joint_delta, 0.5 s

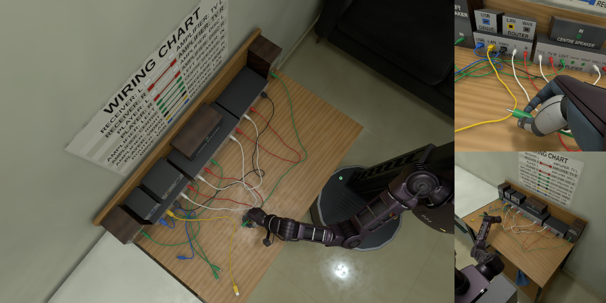R joints 51 2 54 85 130 68 -127, 520 -525 69, 48 -14 -87, -27 -96 0, 2, tips 13 29 105, 13 49 105, 5 37 54, -9 35 48, -18 35 44. Torso joints 560. Base. Camera 561 -583 1240, -19 -15 -97, -61 79 0

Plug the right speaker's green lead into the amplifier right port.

R568499498524462543449498t500509498i501492498m500500500r500500500l500500500 B500500500
